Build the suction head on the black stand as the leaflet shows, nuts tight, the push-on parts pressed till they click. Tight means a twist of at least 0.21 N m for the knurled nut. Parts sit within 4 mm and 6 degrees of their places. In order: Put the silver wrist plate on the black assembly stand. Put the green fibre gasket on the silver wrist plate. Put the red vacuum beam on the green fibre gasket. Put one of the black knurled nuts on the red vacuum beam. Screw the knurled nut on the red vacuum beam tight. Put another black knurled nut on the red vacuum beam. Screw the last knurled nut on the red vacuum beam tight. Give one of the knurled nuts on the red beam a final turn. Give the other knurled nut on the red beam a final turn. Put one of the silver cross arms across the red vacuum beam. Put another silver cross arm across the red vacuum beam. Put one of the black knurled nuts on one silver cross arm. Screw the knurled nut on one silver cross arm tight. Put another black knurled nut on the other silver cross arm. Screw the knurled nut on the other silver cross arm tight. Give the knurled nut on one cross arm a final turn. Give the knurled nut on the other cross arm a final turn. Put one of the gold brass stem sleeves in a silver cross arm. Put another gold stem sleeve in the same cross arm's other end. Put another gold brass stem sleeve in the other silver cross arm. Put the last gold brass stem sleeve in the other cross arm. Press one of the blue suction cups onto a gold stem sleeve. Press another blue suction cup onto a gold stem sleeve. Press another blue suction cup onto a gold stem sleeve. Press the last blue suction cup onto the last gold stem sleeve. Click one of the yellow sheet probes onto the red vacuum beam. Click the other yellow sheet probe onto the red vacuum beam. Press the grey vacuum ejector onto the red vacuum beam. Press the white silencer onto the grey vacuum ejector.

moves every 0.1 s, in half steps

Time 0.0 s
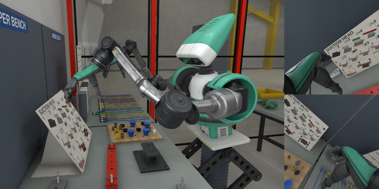C512 R458540576500600500402500480096t515488623i521606624m504606625r487607622l472604602e524556615 L445546449500600500598500520096t515512623i521394624m504394625r487393622l472396602e524546409

Lm500501500r500501500
R505508512e526494519 L496508489t500494501i500506501m500506500r500506500l500504502
R514524530e571476546 L489522473t500489501i500511501m500512500r500512500l500509504
R522530539e583482547 L486532463t500491501i500512501m500512500r500512500
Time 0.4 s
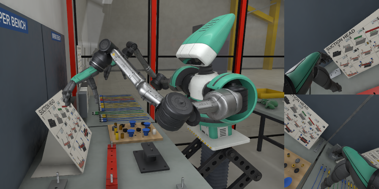C512 R459543580500600500402500481096t515488623i521606624m504606625r487607622l472604602e531554619 L443550445501600500598500519085t515504624i521404626m504403625r488403622l472402605e524547408

R525528539e548516521 L485532462500502500500t500494500i500505500m500505500r500505500l500504502
R524530537e517556498 L485536462t500499500i500499500r500504500l501503502
R519534539e508564491 L481538461t500490501i500504500m500502500r500502500
R524540553501500498500e522564492 L477546453500502500500t500497500i500502500
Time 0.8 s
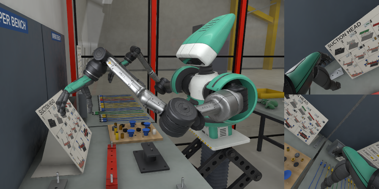C512 R464550589499600499402499480096t515488623i521606624m504606625r487607622l472604602e537562621 L439557437501600500598499518074t515496625i521408626m504407625r488408622l473406607e527551405

R535554568e539568493 L474562440500504500500t500493500i500503500
R537554569e548560495 L473572432t500485500i500507501m500505500
R531544557e544542497 L473580429500502503500t500503500i500499500m500501500
R519526534e528520500 L472584430500504503500i500498499m500499500
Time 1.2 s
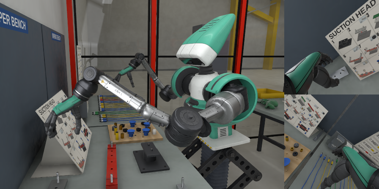C512 R471560602499600500402499480096t515488623i521606624m504606625r487607622l472604602e546575619 L433573423500600500599500516066t515491625i521411626m504410625r488408622l473407608e530557401

R507512514 L472588436i500496499
L476592441500502500500
L476594447500504500500
L480596455
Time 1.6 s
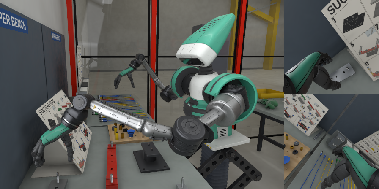C512 R472561602500600500402500480096t515488623i521606624m504606625r487607622l472604602e548576619 L428590412501600500599499513074t515498625i521409625m504409625r488408622l473407608e533564400

L484598466499502502500
L491588477499502502500
L495570488
L498542496
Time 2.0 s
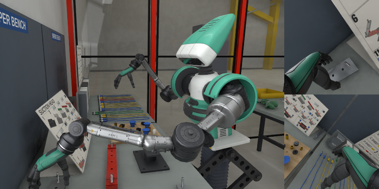C512 R472561602500600500402500480096t515488623i521606624m504606625r487607622l472604602e548576619 L426610406501600500599499512074t515498625i521409625m504408625r488408622l473407608e534570402

L500516500
hold
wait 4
L500500500
L502502501
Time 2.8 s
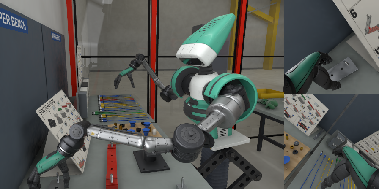C512 R472561602500600500402500480096t515488623i521606624m504606625r487607622l472604602e548576619 L426611406500600500599500512074t515498625i521409625m504408625r488408622l473407608e534570402

L503504503
L504504501
L503506500
L503508500
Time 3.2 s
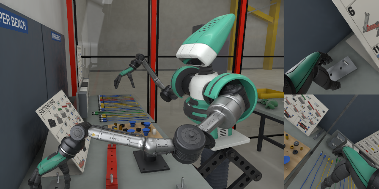C512 R472561602500600500402500480096t515488623i521606624m504606625r487607622l472604602e548576619 L426612407500600500599500512074t515498625i521409625m504408625r488408622l473407608e535571401

L502508501
L500508500
L500510500
L500510500e503498500
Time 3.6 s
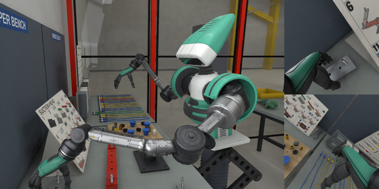C512 R472561602500600500402500480096t515488623i521606624m504606625r487607622l472604602e548576619 L426614407500600500599500512074t515498625i521409625m504408625r488408622l473407608e535572402

L500510500e503498500
L501508498e504500498
L502510501
L500506500
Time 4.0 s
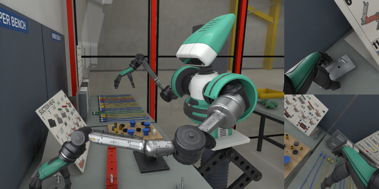C512 R472561602500600500402500480096t515488623i521606624m504606625r487607622l472604602e548576619 L427616407500600500599500512074t515498625i521409625m504408625r488408622l473407608e535572401

L500506500
L500506500
L500506500
L500506500
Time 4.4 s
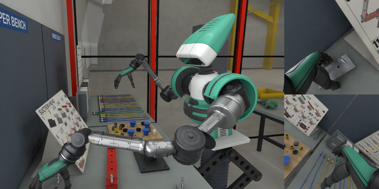C512 R472561602500600500402500480096t515488623i521606624m504606625r487607622l472604602e548576619 L426617407500600500599500512074t515498625i521409625m504409625r488408622l473407608e535572402

L500506500
L500500500
hold
hold
hold
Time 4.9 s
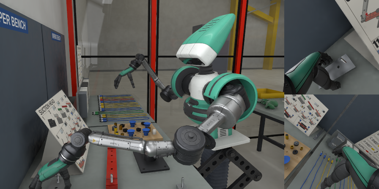C512 R472561602500600500402500480096t515488623i521606624m504606625r487607622l472604602e548576619 L426617407500600500599500512074t515498625i521409625m504409625r488408622l473407608e535572402

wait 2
L503498500t500498499i500504500m500503500r500503500l500503501
L504496501t500493499i500510500m500509500r500509500l500508502
L503496500502500501500t500489500i500513500m500512500r500512500l500510501
Lt500492500i500506500m500508500r500508500l500508500
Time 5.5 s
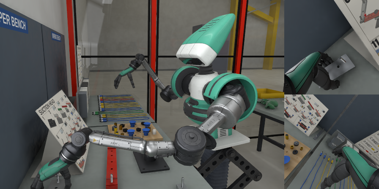C512 R472561602500600500402500480096t515488623i521606624m504606625r487607622l472604602e548576619 L427617407500600500599500512059t515491624i521418625m504417625r488416622l473415610e535573401

Lt500491500i500503500m500501500r500505500l500504500
Lt501483498i500508499m500502499
Lt502472495i500514498m500505499r500504500
Lt502471494i499515498m500506499r500505499
Lt502469493i499519497m500510499l500502500
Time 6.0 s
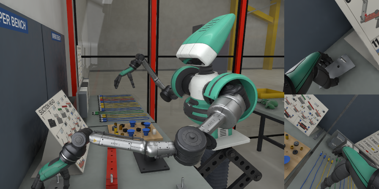C512 R472561602500600500402500480096t515488623i521606624m504606625r487607622l472604602e548576619 L427617407500600500599500512051t516485624i521420625m504419625r487420622l473419610e536573401

Li499520497l500505500
Lt501470493i500519497m500510498
Lt501472493i500517497m500508498
Lt500474495i500516498
Lt500476496i500515498m501507499
Lt500478496i500514498m501506499r501503500
Lt500479496i500513498
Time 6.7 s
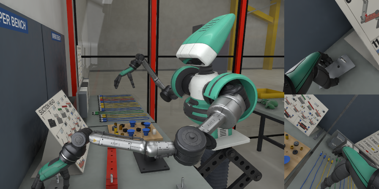C512 R472561602500600500402500480096t515488623i521606624m504606625r487607622l472604602e548576619 L427617407500600501599500512051t516486624i521420625m504420625r488420621l473424610e535573401

L500496500t499481497i500512499m500505499r500503500
L502476501
L502448501t499480497m500506499
L505414504500498500500t500479496i500512498
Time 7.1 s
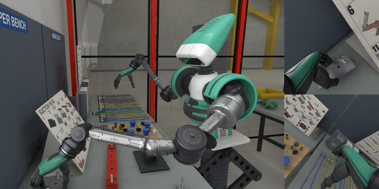C512 R471561602500600500402500480096t515488623i521606624m504606625r487607622l472604602e548576619 L427610407500600500599500512051t515486624i521421626m504420625r487420622l473424610e535571401

L514394509
L525386513500496500500
L537392518500496500500
L554408529500496500500t501477496i499513498
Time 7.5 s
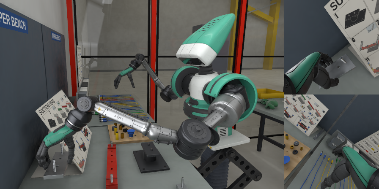C512 R471561602500600500402500480096t515488623i521606624m504606625r487607622l472604602e548576619 L433588410499600500599501515051t515486624i521421625m504420625r487420622l473424610e536565397

L572426538500496500500e532484464
L587458545501496498500
L596490550500496497500
L596522550500496497500
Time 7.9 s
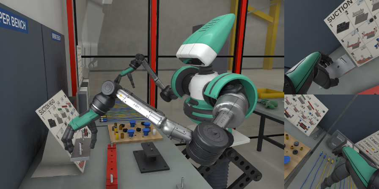C512 R472561602500600500402500480096t515488623i521606624m504606625r487607622l472604602e548576619 L451582419499600500598501518051t515486624i521421625m504420625r487420622l473424610e545565389

L587540545501496498500
L563546534
L539542522
L518526510
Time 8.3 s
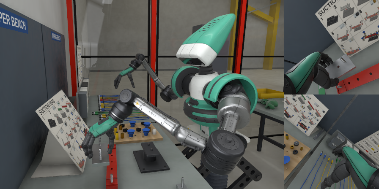C512 R472561602500600500402500480096t515488623i521606624m504606625r487607622l472604602e548576619 L463591426499600500598501519051t515486624i521421625m504420625r487420622l473424610e554569385

hold
L502498501
hold
hold
B495496500
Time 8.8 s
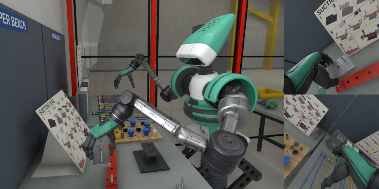C512 R472561602500600500402500480096t515488623i521606624m504606625r487607622l472604602e548576619 L463591426500600501598500519051t515486624i521421625m504420625r487420622l473424610e555570385

B487490501
B478483501
B470477501
B464473502
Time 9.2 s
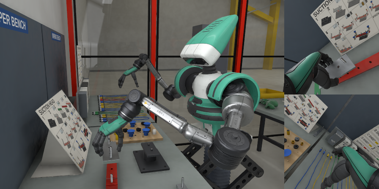C512 R480561611500600500402500480096t515488623i521606624m504606625r487607622l472604602e554576627 L472591435500600501598500520051t515486624i521421625m504420625r487420622l473424610e562570393

B462471503
B463471502
B465473502
B470477502
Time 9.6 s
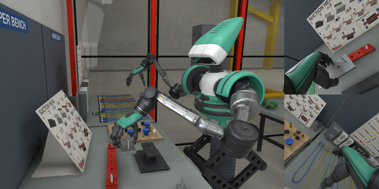C512 R492561626500600500402500479096t515488623i521606624m504606625r487607622l472604602e566576642 L485591449500600501598500520051t515486624i521421625m504420625r487420622l473424610e576570407

B477483501
B486490500
hold
hold
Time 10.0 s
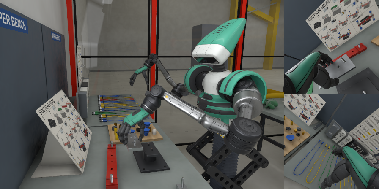C512 R496561630500600500402500479096t515488623i521606624m504606625r487607622l472604602e572576648 L490591454500600500598500520051t515486624i521421625m504420625r487420622l473424610e582570413

hold
hold
hold
hold
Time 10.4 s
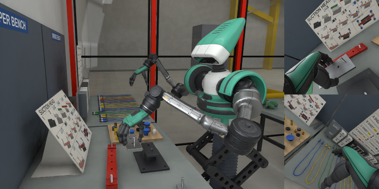C512 R496561630500600500402500479096t515488623i521606624m504606625r487607622l472604602e572576648 L489591453500600501598500520051t515486624i521421625m504420625r487420622l473424610e581570413

hold
hold
L521498512
L547498525
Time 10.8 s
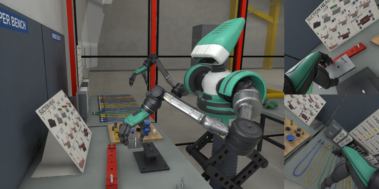C512 R495561630500600500402500479096t515488623i521606624m504606625r487607622l472604602e571576648 L490591454500600501598500520051t515486624i521421625m504420625r487420622l473424610e582570413

L572502538
L583508544500498500500
L568520537
L544528526
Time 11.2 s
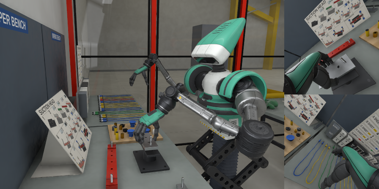C512 R496561630500600500402500479096t515488623i521606624m504606625r487607622l472604602e571576648 L507594462499600501598501521051t515486624i521421625m504420625r487420622l473424610e589570410

L521520512
hold
hold
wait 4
L502500501
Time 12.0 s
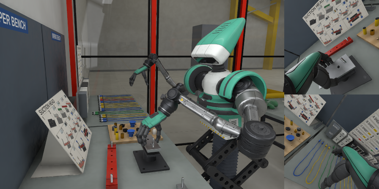C512 R495561630500600500402500479096t515488623i521606624m504606625r487607622l472604602e571576648 L508596463500600501598500521051t515486624i521421625m504420625r487420622l473424610e591571410

L502502501501502498500
L502506504503502497500
L502506504503502497500
L503506503
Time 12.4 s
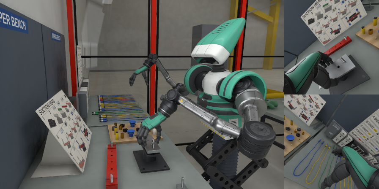C512 R496561630500600500402500479096t515488623i521606624m504606625r487607622l472604602e571576648 L508598464502600502598498520051t515486624i521421625m504420625r487420622l473424610e591571410

L502504501
L502502501
L500502500
L500502500
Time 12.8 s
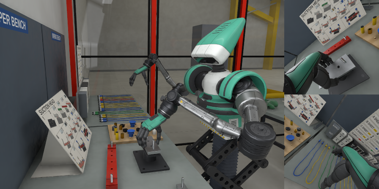C512 R496561630500600500402500479096t515488623i521606624m504606625r487607622l472604602e571576648 L509599464502600502598498520051t515486624i521421625m504420625r487420622l473424610e592571410

L500504500
L500504500
L500506500
L500506500
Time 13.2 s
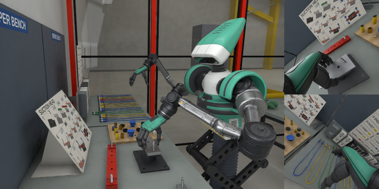C512 R496561630500600500402500479096t515488623i521606624m504606625r487607622l472604602e571576648 L509600464502600502598498520051t515486624i521421625m504420625r487420622l473424610e592572410

L500504500
L500504500
L500504500
hold
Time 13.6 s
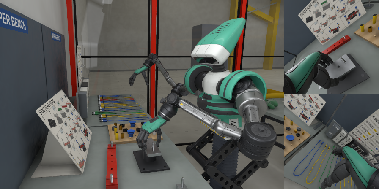C512 R496561630500600500402500479096t515488623i521606624m504606625r487607622l472604602e571576648 L509601464502600502598498520051t515486624i521421625m504420625r487420622l473424610e592572410

hold
L498504499t500488499i500506500m500503500r500502500
Lt501500500i500500501m500500501r500501500
Lt500501500i500499500m500499500r500499500l500499500
L501502498t500501500i500498500m500498500r500498500l500498500
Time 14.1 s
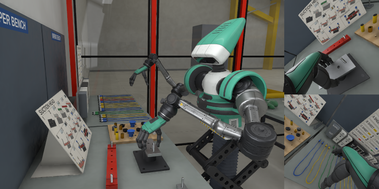C512 R496561630500600500402500479096t515488623i521606624m504606625r487607622l472604602e572576648 L508602464501600502598498520054t516489625i521420626m504419626r487420622l473423610e592572410

Lt500501500i500498500m500497500r500497500l500497500
Lt500502500i500497500m500497500r500496500l500496500
Lt500504500i500496500m500496500r500495500l500493500
Ll500494500
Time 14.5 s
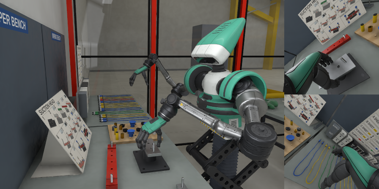C512 R496561630500600500402500479096t515488623i521606624m504606625r487607622l472604602e572576648 L509602464502600502598498520061t515492625i521416626m504415626r487415622l473416610e593572410

Lt500502500
Ll500497500
L500492500t500499500l500497500
L500480500
L500470500
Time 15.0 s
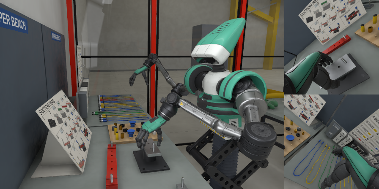C512 R496561630500600500402500479096t515488623i521606624m504606625r487607622l472604602e571576648 L509600464502600502598498520063t515492625i521415626m504414626r487414622l472412609e592572410

L502468501l500499500
L500476500
L500488500l500498499
hold
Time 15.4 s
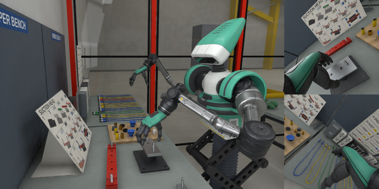C512 R496561630500600500402500479096t515488623i521606624m504606625r487607622l472604602e571576648 L509595464502600502598498520063t515492625i521415626m504414626r487414622l473412609e591571410

hold
Ll499497499
Lt500501500i500498500m500501499l499498499
Lt500505500i499493500m500512496r500506499l499499500
Lt500512500i497487500m501531481r501527489l502516500
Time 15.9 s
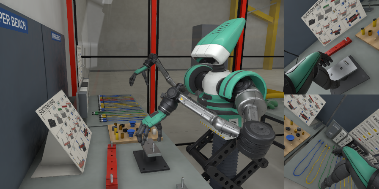C512 R496561630500600500402500479096t515488623i521606624m504606625r487607622l472604602e571576648 L509595464502600502598498520064t515494625i521412626m504418624r487415621l473414610e591571410

Lt499517499i495486499m502537463r502544466l506541486
Lt500514498i496488497m502526460r502535451l506546461
Lt500508498r502515460l503527454
Lr501502480l501505470
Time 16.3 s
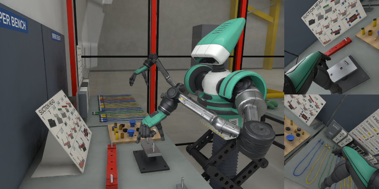C512 R496561630500600500402500479096t515488623i521606624m504606625r487607622l472604602e571576648 L509595464502600502598498520069t515511623i516398625m506456580r490460569l479463568e591571410

Lm500501494l499497489
Lm500500495r500500498l500499496
Ll500499497
hold
hold
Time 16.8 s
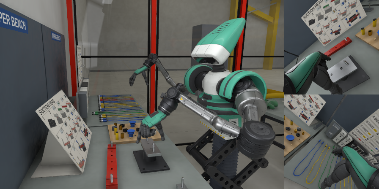C512 R496561630500600500402500479096t515488623i521606624m504606625r487607622l472604602e571576648 L509595464502600502598498520070t515512623i516399625m506457574r490460566l478461560e591571410

Ll501500499
L500494500t500491502i499503501
L500474497500496500500t500485501i499508500
L498454490500490500500t500485499i500510500e486482499
L492442475500478500500t500488492i500509496
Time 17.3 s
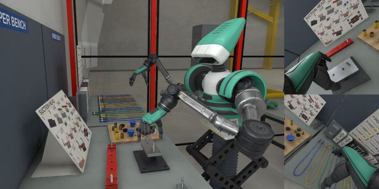C512 R496561630500600500402500479096t515488623i521606624m504606625r487607622l472604602e572576648 L508591463502600502597498523051t515498624i515407626m506457574r490460566l479461560e589569410

L484442456500466500500t500489487i500510489
L480458439500460500500t500497495i500505492
L477478427500460500500t500497493i500503492
L475494423500460500500t500497496i500501498
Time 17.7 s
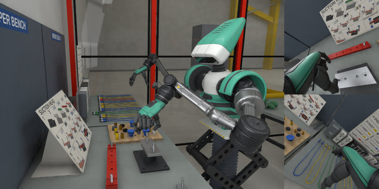C512 R496561630500600500402500479096t515488623i521606624m504606625r487607622l472604602e572576648 L504582451501600503588498548038t516489614i515417616m506457574r490460566l479461560e586566410

L474502422499460502500t500493495i501504501m500500499r500500499l500500499
L474512422497460500500t500499498i500502496m499500500r500500501l500501500
L474518424497460500500t500498500i500503498m500500499r500500499l500500499
L476524426497460500500t500495500i501507498m500500497r500500497l500500498
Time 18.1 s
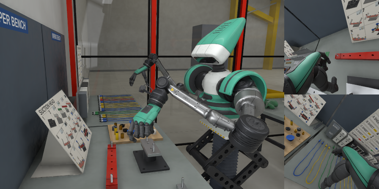C512 R496561630500600500402500479096t515488623i521606624m504606625r487607622l472604602e572576648 L498584435500600502570498571031t516485610i515421612m506457574r490460566l479461559e585566410

L476526426497460500500t500502501i500499500m500500501r500499500l500500501
L474530427500460500500t500500501i500501499m500500501r500500501l500500501
L476532428500460500500t500497500i500503498m500500498r500499498l500499498
L476534428497460500500t500503499i500498498m500500501r500500501l501500500e480502509
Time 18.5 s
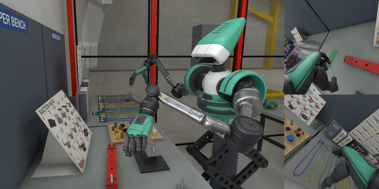C512 R496561630500600500402500479096t515488623i521606624m504606625r487607622l472604602e572576648 L493590419500600502547498588028t515483610i516424612m506457573r490460565l478461559e581567413

L475534430497460500500t500504499
L476536431497460500500r500500502l500500502
L476540431497460500500l500500501
L476542431497460500500
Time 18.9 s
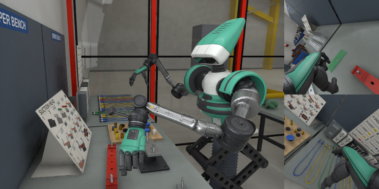C512 R496561630500600500402500479096t515488623i521606624m504606625r487607622l472604602e571576648 L488598405500600501519499598033t515487610i516420610m506457574r490459566l479461560e575568416

L475542433499460502500
L476544434499462502500
L478546438497466500500
L484546450497478500500
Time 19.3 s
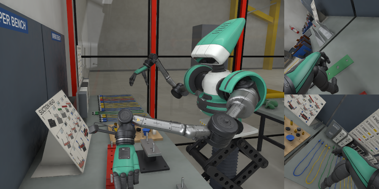C512 R496561630500600500402500479096t515488623i521606624m504606625r487607622l472604602e571576648 L483607391500600501491499600033t515487609i516420610m506457575r490459566l479461560e565568423

L488538464
L492522481
hold
L500500500
